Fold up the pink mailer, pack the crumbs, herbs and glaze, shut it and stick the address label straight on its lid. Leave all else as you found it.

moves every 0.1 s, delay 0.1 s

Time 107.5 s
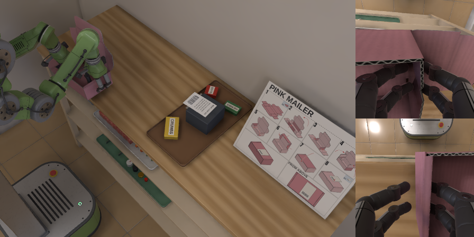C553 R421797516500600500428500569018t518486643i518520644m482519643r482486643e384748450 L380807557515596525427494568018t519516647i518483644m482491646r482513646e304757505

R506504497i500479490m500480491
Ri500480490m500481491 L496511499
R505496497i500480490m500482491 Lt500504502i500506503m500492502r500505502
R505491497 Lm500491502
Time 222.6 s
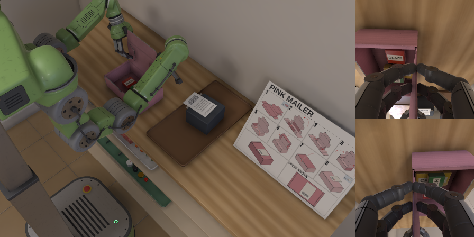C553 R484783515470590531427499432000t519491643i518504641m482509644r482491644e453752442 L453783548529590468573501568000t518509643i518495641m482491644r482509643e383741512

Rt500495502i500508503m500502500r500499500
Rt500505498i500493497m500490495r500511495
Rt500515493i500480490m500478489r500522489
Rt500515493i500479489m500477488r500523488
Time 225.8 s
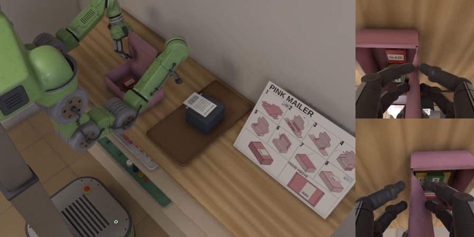C553 R484783515470590531427499432027t518478647i518521647m482524647r482479647e453752442 L452783548529590468573501568006t518514644i518492642m482485644r482514644e383741512

R498499491t500498500i500502500m500503500r500497500 L488499504t500505501i500491503m500494501r500505502
R503498484t500495500i500506500m500506500r500494500 L482498509t500510502i500487504m500488502r500510502
R510497479t500496500m500503500r500495500 L478497514t500509501i500488502m500486501r500509501
R518494477m500501500 L478494520i500489501m500491501r500509501
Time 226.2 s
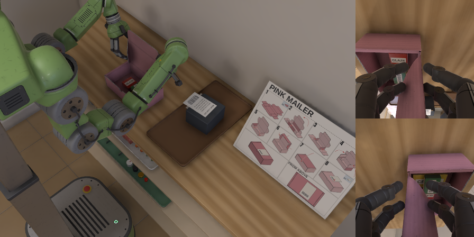C553 R483783513470590531427499432035t518475647i518525647m482529647r482475647e452753440 L449783550529590468573501568022t518520645i518483645m482478645r482520645e381741512

R520491476t500503500i500496500m500497500r500503500 L481489525t500498501i500500501m500502501r500498501
R503493475499500495500t500505500i500494500m500494500r500505500 L494482529501500501500t500495500m500504500
R479497475499500489500t500505500m500494500r500505500 L509475530503501502500m500505500r500495500
R463498474498501486500t500503500m500494500r500503500 L519468524506500503500i500502500m500505500
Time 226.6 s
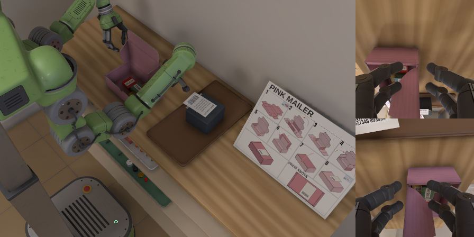C553 R490780502472591531427501432036t518474647i518526647m482529647r482474647e452751435 L441778561529590468573501568034t518525647i518475647m482472647r482525647e381736518

R456499474498501484500t500504499i500493498m500493498r500506498 L524463516508500503500t500497499i500504498m500504499r500495498
R452503482498502482500t500501500i500499500m500498500r500501500 L529462501510500501500t501500500i500500499m500503500r500499500
R451507494498503481500i500501500 L533464487512499500500i500499500
R452511506498503481500 L535467478513499499500r500502501
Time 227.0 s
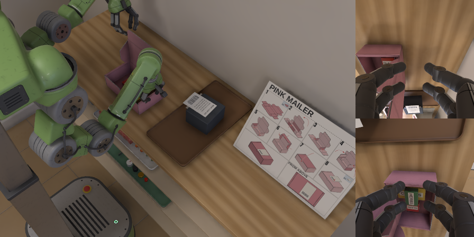C553 R473780492496595530428518433026t518478646i518520646m482522646r482479646e433758421 L452764569525594477574496568027t518522646i518479646m482476646r482521646e390725525

R455514515499504481500 L535469474513499499500i500499501
R464522518500503484500 L532473469513498500500t499500500
R474530517500502489500 L528477464514498501500
R485531511500501495500 L522483461513498502500
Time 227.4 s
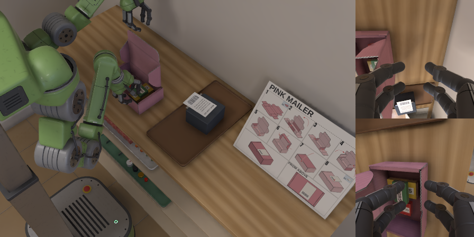C553 R455787497525593528432537437030t518477647i518523647m482523647r482477647e425765413 L467750559526597497572483567030t519523647i518477647m482477646r482523647e397723516

R495527506501500499500t500502500i500498500m500497500r500502500 L516487463512498502500
R499517502t500505500i500495500m500494500r500505500 L509493475507499502500
R500506500i500495500
Rt500505500i500495500m500494500r500505500 L500500499500500500500
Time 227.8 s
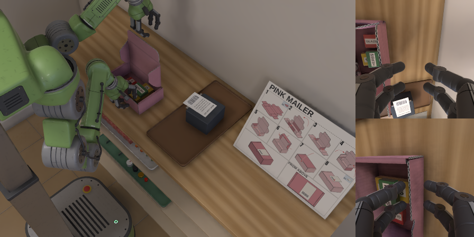C553 R452798500530591528433541438026t518479647i518521647m482521647r482479647e425768411 L475745545522597514571474565030t518523647i518477647m482477646r482523647e401722506

Rt500505500i500495500m500494500r500505500
Rt500505500i500495500m500494500r500505500
Rt500505500i500495500m500494500r500505500 L498499500
Rt500505500i500495500m500494500r500505500
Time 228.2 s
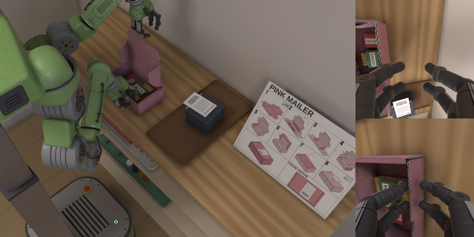C553 R452799501530591528433541438013t518486647i518515647m482514647r482485647e425768411 L475745545522597514571474565030t518523647i518477647m482477646r482523647e401722505

Rt500505500i500495500m500494500r500505500
Rt501500500i500495500m500494500r500505500
R499500499t500499500i500495500r500505500
Ri500495500m500499499r500500499
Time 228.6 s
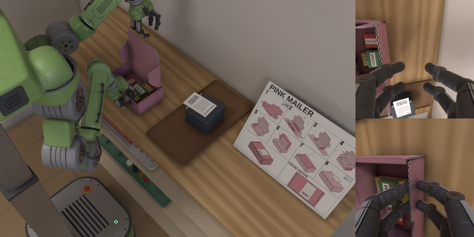C553 R452798500530591528433541438004t518490647i518509647m482508648r482490647e425768411 L475745545522597514571474565030t518523647i518477647m482477646r482523647e401722506

Rt500508497i500493496m500490495r500509496 L499499499
Rt500514494i500485491m500482490r500518491
Rt500518491i500479487m500476486r500525487
Rt500516492i500480489
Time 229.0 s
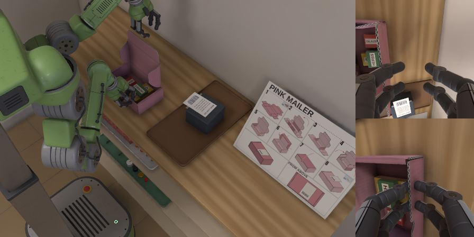C553 R452799500529591528433541438000t519491646i518506646m482506646r482491647e425768411 L475745545522597514571474565030t518523647i518477647m482477646r482523647e401722506

Rm500477488r500523488
hold
Ri500481490
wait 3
R499498500
hold
R499499500
hold
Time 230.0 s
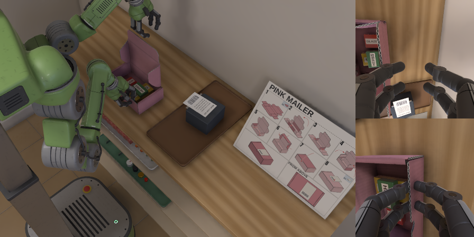C553 R452799501529592528433540438000t518491646i518505645m482505646r482491646e425768411 L475745545522597514571474565030t518523647i518477647m482477646r482523647e401722505

hold
L484500485
L470501472501500498500
L474500476508500491500
L485498486516500484500
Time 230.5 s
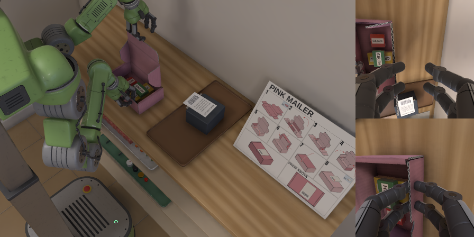C553 R452799501529592528433540437000t518491646i518505645m482505646r482491646e425768411 L469745540524596515571473565030t518523647i518477647m482477646r482523647e395725501

L492500493519500480500
L495504495518500480500
Rt500516492i500482491m500478488r500524487 L496510496515500483500
L497516498512500487500i500495501
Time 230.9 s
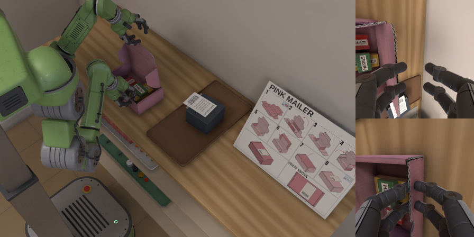C553 R452799500529592528433540438000t518491646i518506645m482505646r482491647e425768411 L465744536548579538559439554026t518523647i518481646m482479646r482523647e381744491

R500499500500500499500 L498522499507500492500i500491502m500494502
L499529500501500499500i500486504m500489504
L499533501496500505500i500479507m500483506
L499533501493500509500t500499500i500474509m500478508r500499500
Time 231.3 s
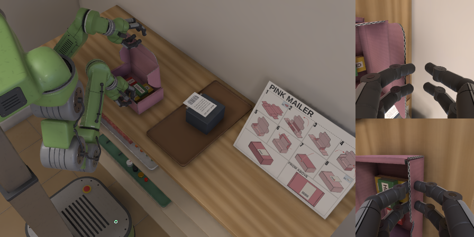C553 R452798500530591528433541438000t518491646i518506645m482505646r482491647e425768412 L464747535558567546549426546013t518523647i518494640m482492641r482523647e372753487

L500523501492500510500t500502500i500472506m500476505r500502500
L499513500490500511500t501500500i500482503m500486502r500500499
L498509499489500512500t500505500i500483501m500493500r500505500
L497509497489500512500t500502500i500489501m500499499r500502500
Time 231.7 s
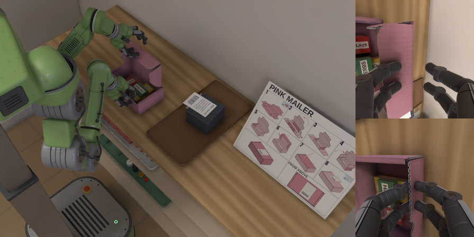C553 R452799501530591528433540437000t518492646i518506645m482505646r482491646e425768412 L463757535547580537559440554037t518524647i518470648m482469648r482523647e375751489

L495510496489500513500t500505500i500487500m500500499r500505500
L495511496488500513500i500490500m500503499
L495511496487500513500i500493500m500503499
L495512496487500514500t500499500i500494499m500502499r500499500
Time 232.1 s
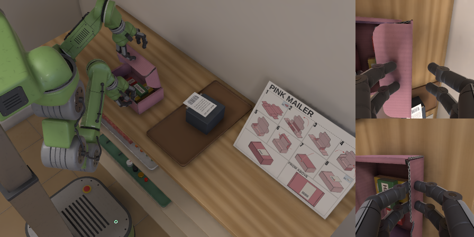C553 R452799500530591528433540437000t518492646i518506645m482505646r482491646e425768412 L461761533531592522568462563050t518528647i518462647m482468647r482528646e382743493

L494515495488500514500t500498500i500505499m500504499r500499500
L491520492488500513500t500498500i500511499m500502501r500498500
L490520491490500510500t500497500i500512500m500502501r500498500
L491515493495500506500i500512500r500497500
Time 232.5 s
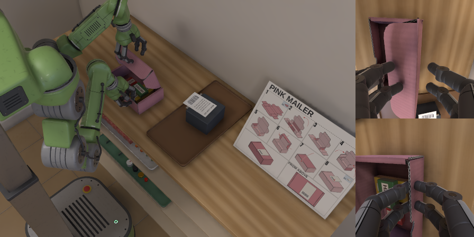C553 R452799501530591528433540437000t518492646i518506645m482505646r482491646e425768412 L458767530511599504573489567048t518527647i518464646m482474645r482527646e387735497

L492511493499500502500t500499500i500501500m500500501r500498500
L492511493502500498500t500494498i500505498m500508498r500492498
L492510493m500508498
L493508494
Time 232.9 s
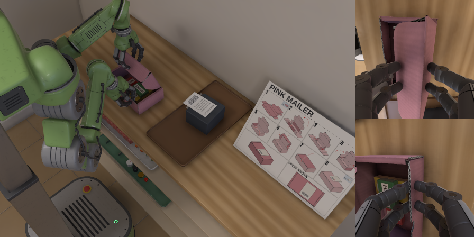C553 R452799501530591528433540437000t518492646i518506646m482505646r482491646e425768411 L455771527508600500573494568039t518525646i518470646m482472646r482525646e385737496

L495506496m500509498
Lt500497500i500503500
hold
hold
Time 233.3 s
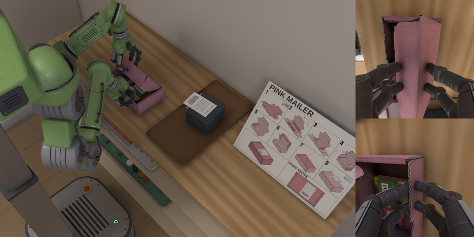C553 R452799500530591528433540437000t518492646i518506646m482505646r482491646e425768411 L453773525509600501573493568034t518523646i518473645m482474646r482522645e383739494

Ri500483492m500479489r500523487
Rt500508497i500492497m500490496r500512495
Rt500499500i500499500m500499500r500500501
Ri500501500m500501500r500499500
Rt500499499i500501499m500501499r500499499
Rt500499499i500502499m500502499r500499499
Rt500497499i500503499m500503499r500497499
Rt500490500i500510500m500511500r500491499
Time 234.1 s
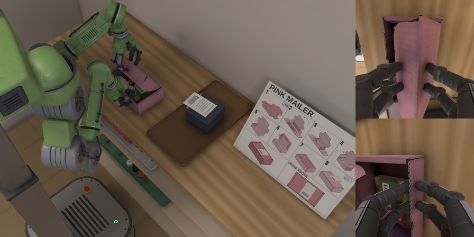C553 R452798501530591528433541438004t518489646i518509646m482508646r482488647e425768411 L453773525509600501573493568034t518523646i518473646m482475646r482522645e383739494

Rt500489501i500512501m500513501r500490500
Rt500493500
Rt500498500m500505500
Rr500499500
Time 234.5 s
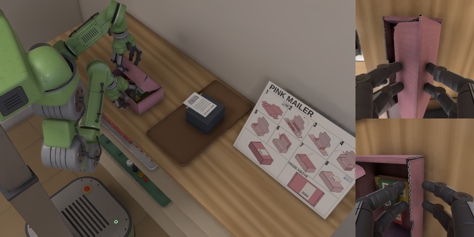C553 R452798500530591528433541438025t518478646i518520646m482520647r482479647e425768411 L453773525509600501573493568034t518523646i518473646m482475646r482522645e383739494

hold
R497492497i500501500
R492480491
R491474484 L496505497504500497500
R493476477499500501500 L491510493509500491500
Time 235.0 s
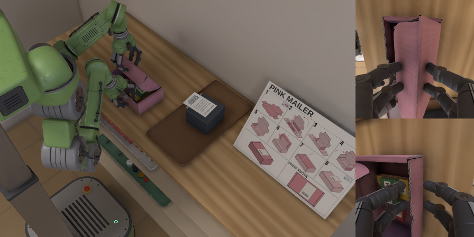C553 R450794499530591528433541438027t518478646i518521646m482521647r482479647e425767411 L453773525509600501573493568034t518523646i518473646m482474646r482522645e383739495

R497482471498500502500 L488514491512500487500
R502487467497500503500 L488516491512500487500
R509491468496501503500 L490517491512500487500
R517492471496501503500 L491517492512500486500
